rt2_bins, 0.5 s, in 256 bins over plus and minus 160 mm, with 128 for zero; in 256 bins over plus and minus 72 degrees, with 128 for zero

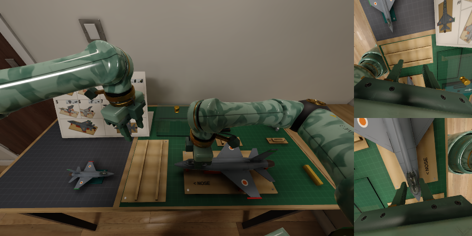R 376 -151 883, 0 -1 -100, -96 28 -1, 33. L 479 36 982, 0 -1 -100, 77 -64 1, 50. Base. Camera 185 -23 1287, 70 -20 -68, -28 -96 0

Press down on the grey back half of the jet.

0 127 127 147 128 127 128 183 128 128 128 128 128 128 139 128 128 128
